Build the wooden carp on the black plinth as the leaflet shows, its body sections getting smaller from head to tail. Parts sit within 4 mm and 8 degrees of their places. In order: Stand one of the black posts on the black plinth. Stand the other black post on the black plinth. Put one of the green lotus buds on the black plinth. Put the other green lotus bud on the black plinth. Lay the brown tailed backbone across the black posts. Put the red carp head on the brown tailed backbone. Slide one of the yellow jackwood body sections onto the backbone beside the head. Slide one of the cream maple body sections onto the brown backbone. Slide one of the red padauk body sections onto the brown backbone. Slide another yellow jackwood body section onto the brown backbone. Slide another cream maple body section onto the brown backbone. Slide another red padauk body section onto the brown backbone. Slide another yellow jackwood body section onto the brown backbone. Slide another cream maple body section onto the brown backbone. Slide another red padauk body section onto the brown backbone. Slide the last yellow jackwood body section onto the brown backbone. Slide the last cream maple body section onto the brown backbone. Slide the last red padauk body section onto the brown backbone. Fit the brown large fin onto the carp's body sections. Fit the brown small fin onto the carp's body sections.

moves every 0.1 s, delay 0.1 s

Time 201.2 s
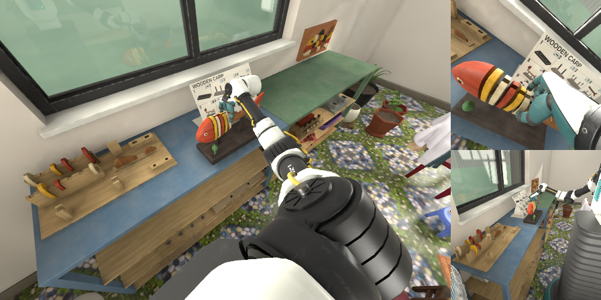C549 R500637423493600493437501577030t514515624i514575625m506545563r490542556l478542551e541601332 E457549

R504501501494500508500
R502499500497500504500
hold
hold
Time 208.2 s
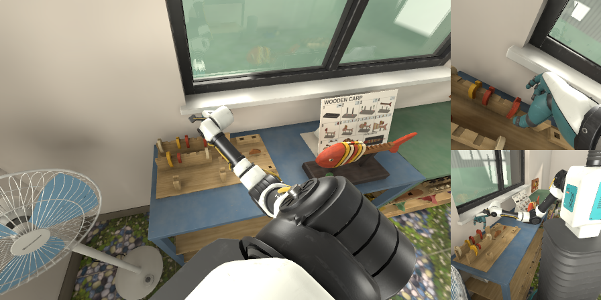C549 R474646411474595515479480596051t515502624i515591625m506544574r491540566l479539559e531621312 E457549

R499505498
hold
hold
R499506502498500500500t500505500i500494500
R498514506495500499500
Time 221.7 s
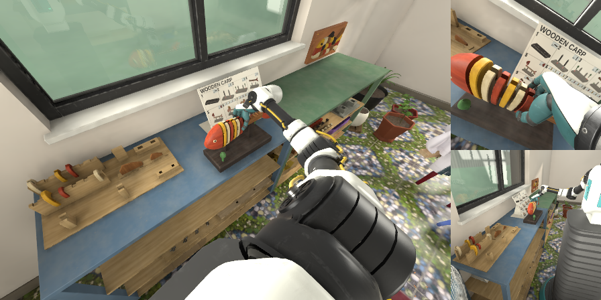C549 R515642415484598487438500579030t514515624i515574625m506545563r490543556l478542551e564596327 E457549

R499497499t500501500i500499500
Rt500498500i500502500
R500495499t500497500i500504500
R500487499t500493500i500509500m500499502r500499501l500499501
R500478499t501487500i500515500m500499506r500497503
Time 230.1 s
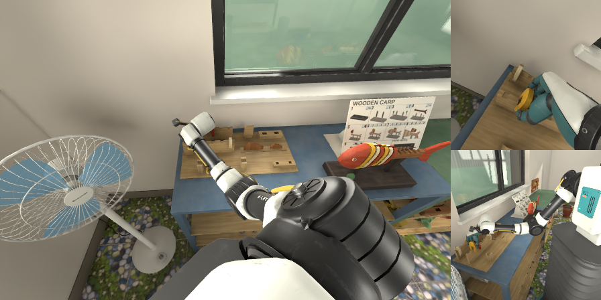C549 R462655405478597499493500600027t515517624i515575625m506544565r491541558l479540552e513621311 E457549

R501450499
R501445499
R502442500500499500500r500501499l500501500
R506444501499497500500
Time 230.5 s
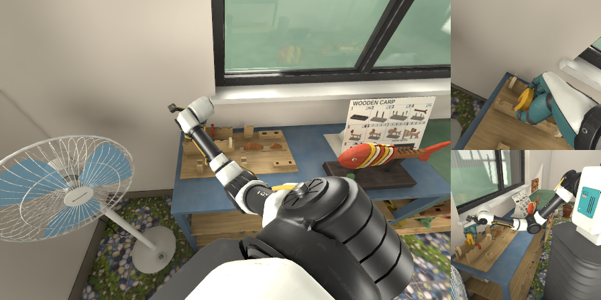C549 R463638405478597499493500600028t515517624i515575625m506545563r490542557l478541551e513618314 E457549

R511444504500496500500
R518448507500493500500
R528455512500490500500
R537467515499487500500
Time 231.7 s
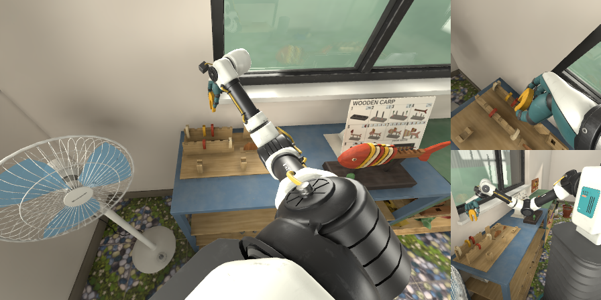C549 R485609415480598491464501593028t515517624i515575625m506545563r490542556l478542551e537601333 E457549

hold
hold
B499499499
B496496493
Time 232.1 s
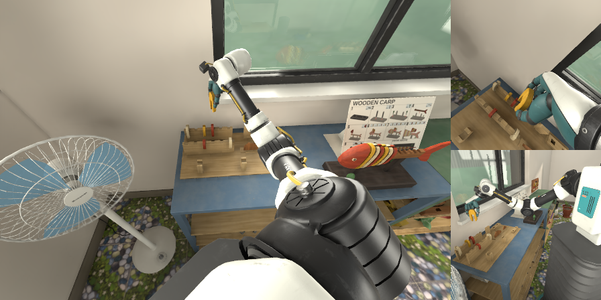C549 R486609415479597491464501593028t515517624i515575625m506545563r490542556l478542551e537600333 E457549

B493491486
B489486478
B484482470
B480478463
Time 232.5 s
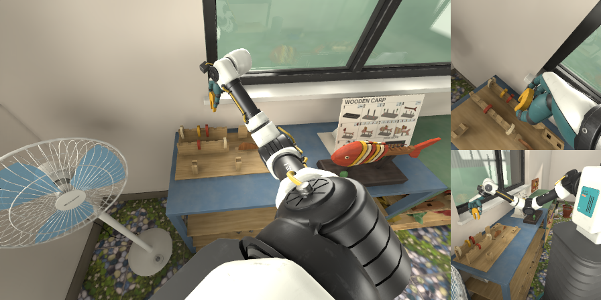C549 R487609415480598492464501593028t515517624i515575625m506545563r490542556l478542551e539600334 E457549

B477475457
B475472452
B472470448
B471468445
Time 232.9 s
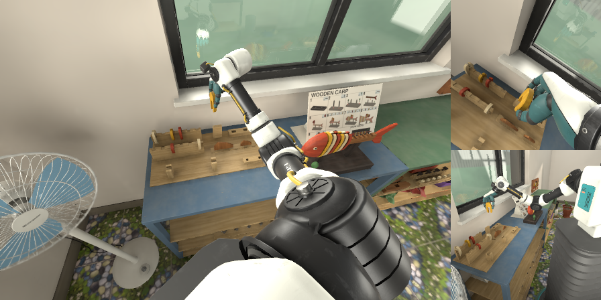C549 R486609415480598491464501593028t515517624i515575625m506545563r490542556l478542551e538600333 E457549

B470468444
B470467443
B469467443
B471468446
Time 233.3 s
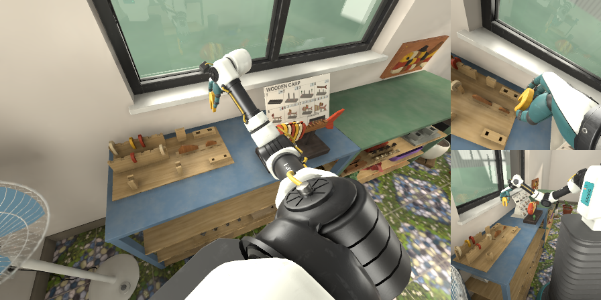C549 R486609415480597491464501593028t515517624i515575625m506545563r490542556l478542551e538600333 E457549

B472470449
B475472452
B477475457
B481479464
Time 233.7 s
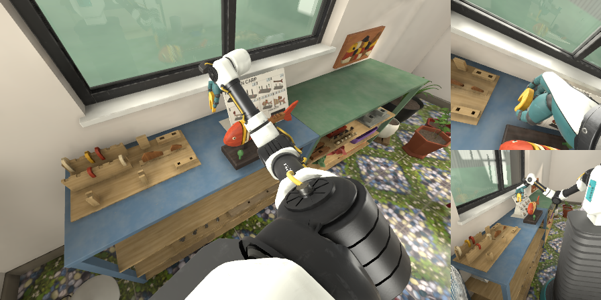C549 R485609415479597491464501593028t515517624i515575625m506545563r490542556l478542551e536601333 E457549

B484483470
B488487477
B492491485
B497495493
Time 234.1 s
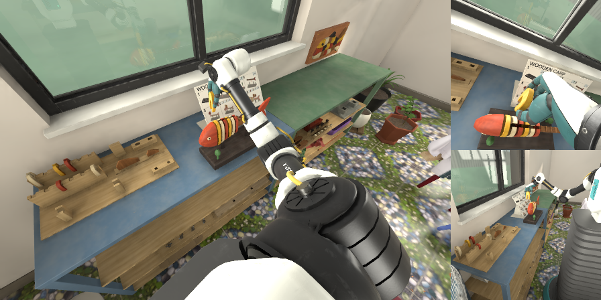C549 R485609415479597492464500593028t515517624i515575625m506545563r490542556l478542551e536601333 E457549

hold
hold
hold
hold
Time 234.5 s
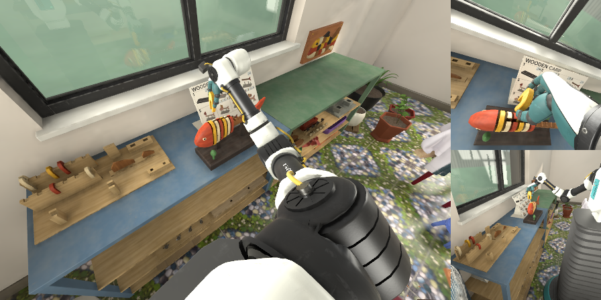C549 R485609415479597491464501593028t515517624i515575625m506545563r490542556l478542551e537601333 E457549

hold
hold
hold
hold
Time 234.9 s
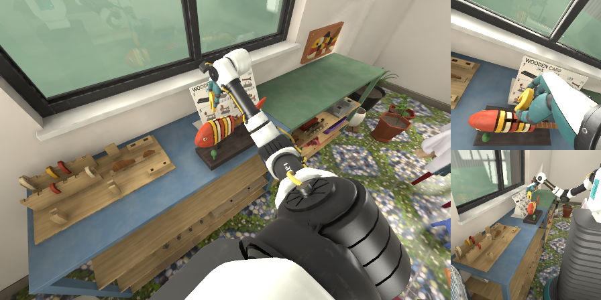C549 R486609415479598492464501593028t515517624i515575625m506545563r490542556l478542551e537600333 E457549

R509498502500497500500
R521498506500494500500
R536499511500490500500
R543502513500487501500
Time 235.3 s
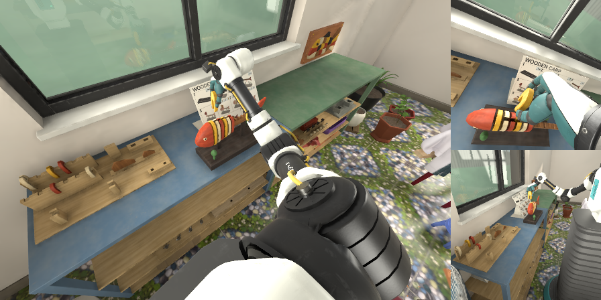C549 R489609416480598491461501592028t515517624i515575625m506545563r490542556l478542551e541599334 E457549

R546510514500486501500
R543519513501487501500
R532529509501490500500
R521534505501493500500
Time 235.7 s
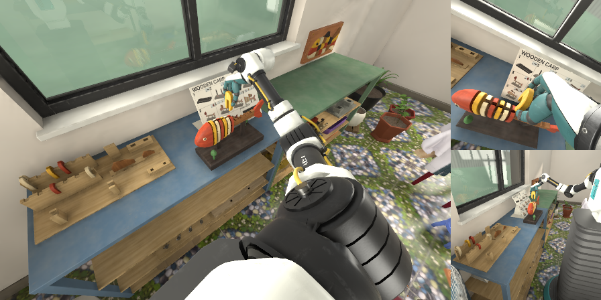C549 R505613422481597487446500584028t515517624i515575625m506545563r490542556l478542551e553591335 E457549

R508530499t502513498r500501500
R500521496
R496510495
R497503496
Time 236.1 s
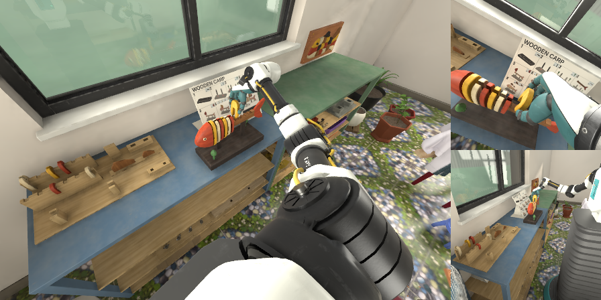C549 R510625423482597486440500580028t515517624i515575625m506545563r490543556l478542551e555592334 E457549

hold
hold
hold
hold
hold
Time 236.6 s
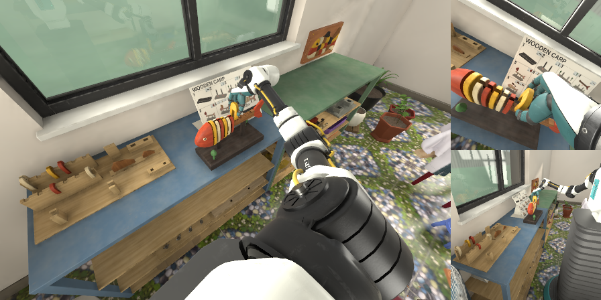C549 R510626422482597487441500580028t516517624i515575625m506545563r490543556l478542551e555593333 E457549

R500499498500499500500
R500502498
R500507498500499499500t500512498
R500512498501500498500
R499516498504500494500
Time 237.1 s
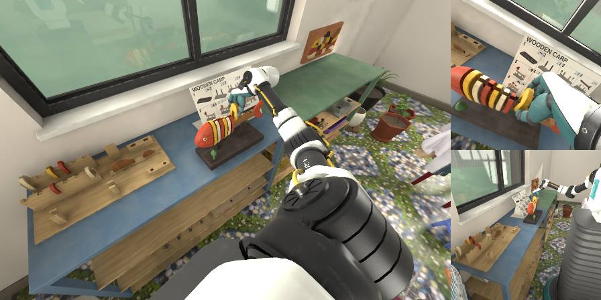C549 R510628422483598486440500580028t515517624i515575625m506545563r490543556l478542551e555593333 E457549

R498519497507500491500
R497518496508500490500
R497517496507500491500
R498510498505500494500
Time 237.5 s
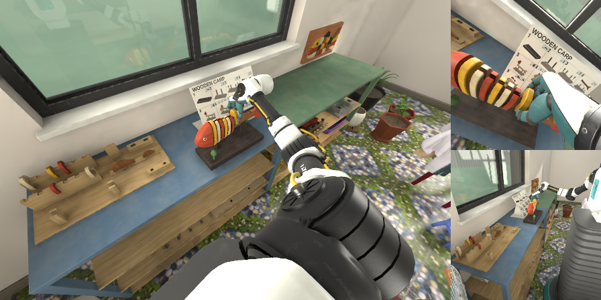C549 R510636422493600494440500580028t515517624i515575625m506545563r490543556l478542551e553598331 E457549

R499504498
R500499499501500499500
hold
hold
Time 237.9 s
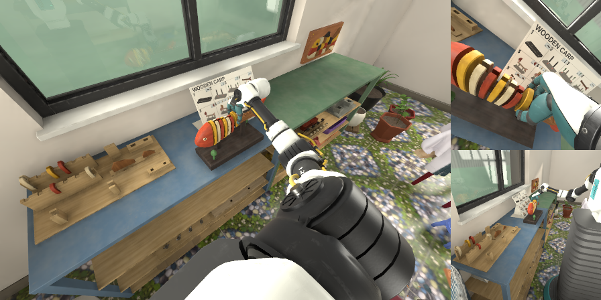C549 R510638422497600498440500580028t515517624i515575625m506545563r490543556l478542551e552601329 E457549

R500498498
hold
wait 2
R499500498
R499503498
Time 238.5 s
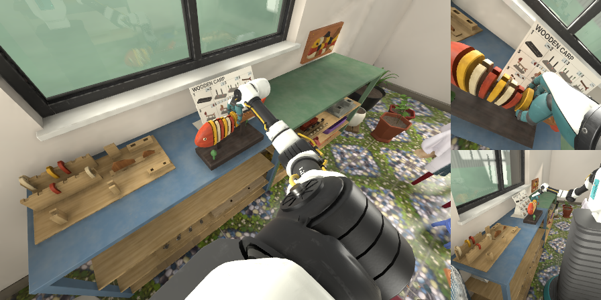C549 R510638422497600498440500580028t515517624i515575625m506545563r490543556l478542551e552601329 E457549

R499505498
R499504498
hold
R498500497
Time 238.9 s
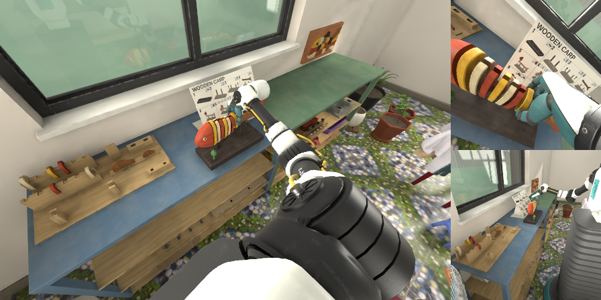C549 R509640422497600497440500580028t515517624i515575625m506545563r490543556l478542551e552602329 E457549

R497499497
R497499496
R498499497499500502500
R500501498496500505500
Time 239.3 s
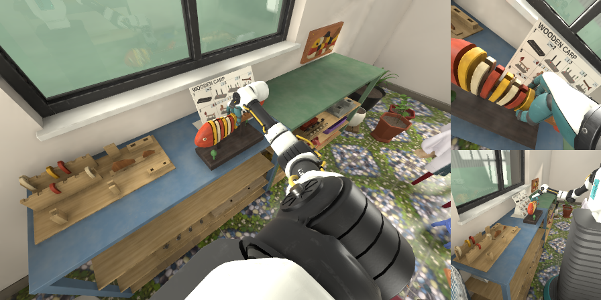C549 R508641421497600498440500580028t515517624i515575625m506545563r490543556l478542551e552602329 E457549

R501503500493500509500
R502503500492500511500
R501501500494500508500
R501499499497500504500
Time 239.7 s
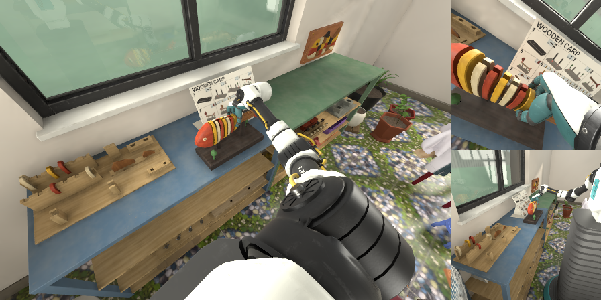C549 R508642421487599490440500580028t515517624i515575625m506545563r490543556l478542551e552600330 E457549

hold
hold
hold
Rt500509499i501491499
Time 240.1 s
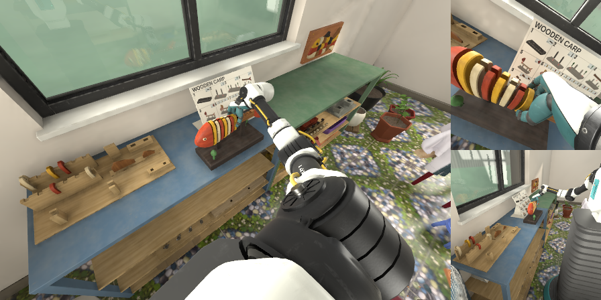C549 R509643421484598487440500580028t515517624i515575625m506545563r490543556l478542551e552599331 E457549

R499497499t500503500i500497500
R499496499t500499500i500501500
R499494498t500497500i500503500
R500486498t500495500i500505500
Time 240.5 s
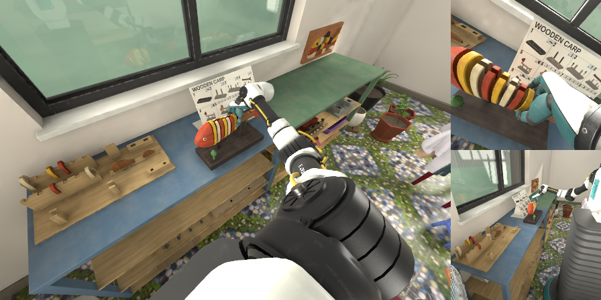C549 R508642421484598487440500580029t515516625i515576626m506545563r490543556l478542551e551599331 E457549

R500476498t500485500i500515500m500499505r500498503l501498502
R500468499t500489500i500512500m500499506r500499503l500499503
R499463498m500500506r500498506l500499504
R496457497501503501500m500500506r500499505l500499503
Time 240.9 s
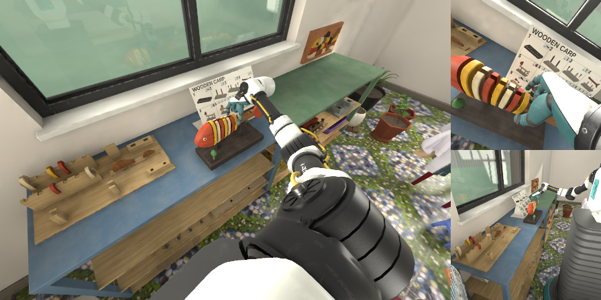C549 R508636421484598487440500580047t514504625i515589626m506544567r490542559l478541553e553597332 E457549

R490453496501505501500m500500505r500500504l501497504
R481454495503509501500t500501500m500499504r500500502l501499504
R473459494503512501500r500500502l501499502
R466474492504515502500l500500501
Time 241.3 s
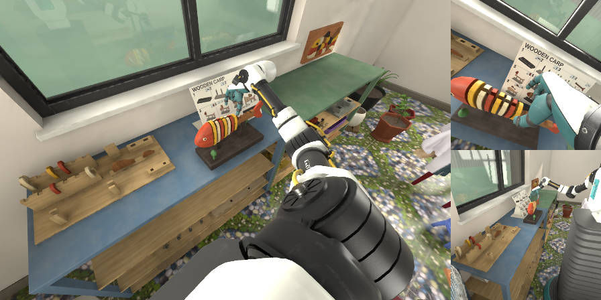C549 R505619421482598490445498583049t515503624i515590626m506544573r490541564l479539558e555594333 E457549

R462487492505516502500r500500502l500500501
R462497490505517502500
R464498489505517502500
R468498488505516502500
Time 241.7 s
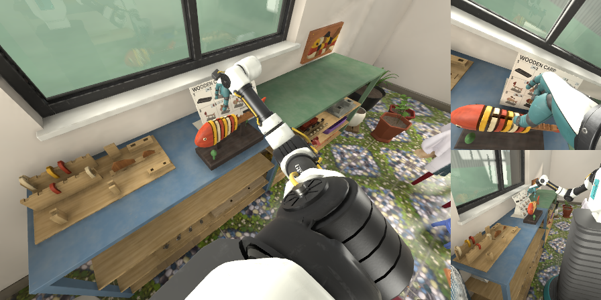C549 R492613419479598500463492593048t515503624i515590626m506543574r490541566l479539559e546601331 E457549

R472498487505514502500
R478499488504512501500
R485499490503509501500
R492499494
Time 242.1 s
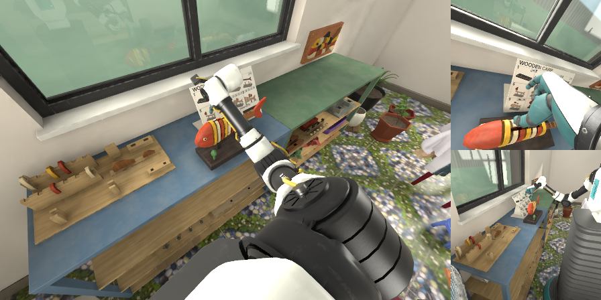C549 R481613415477597510482486597048t515503624i515590626m506543574r490541566l479539560e534610326 E457549

R497498497501502500500
hold
R500498499
hold
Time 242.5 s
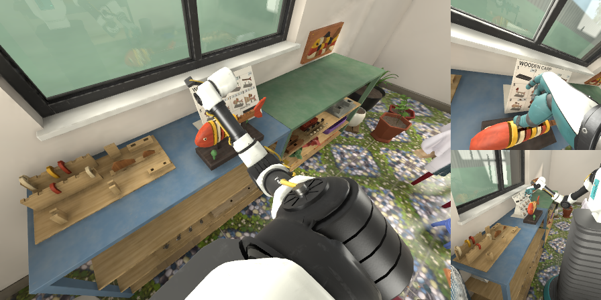C549 R479613414477597513487484598048t515503624i515590626m506543574r490541566l479539560e530612325 E457549

B502501503
B507505511
B514510523
B522516535
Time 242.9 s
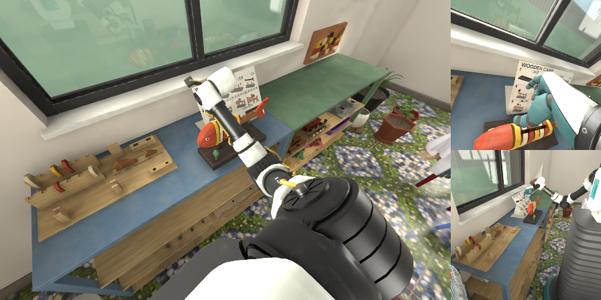C549 R479613414477596513487484598048t515503624i515590626m506543574r490541566l479539560e530611325 E457549

B529521546
B534526556
B538530565
B542533571
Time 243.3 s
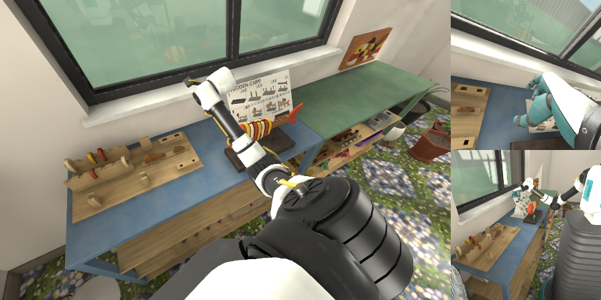C549 R478613414477597513487484598048t515504624i515590626m506543574r490541566l479539560e533612323 E457549

B545535575
B546536577
B545536576
B543535573
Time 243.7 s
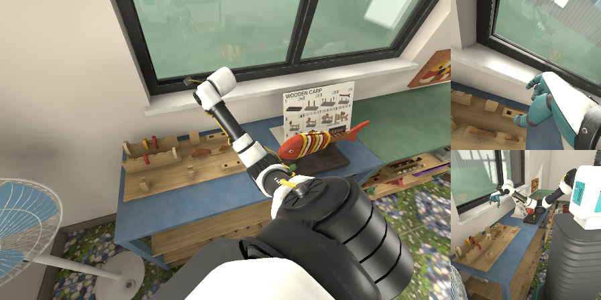C549 R479613413478597513487484598048t515504624i515590626m506543574r490541566l479539560e535612322 E457549

B541532569
B537528562
B532525554
B526520543
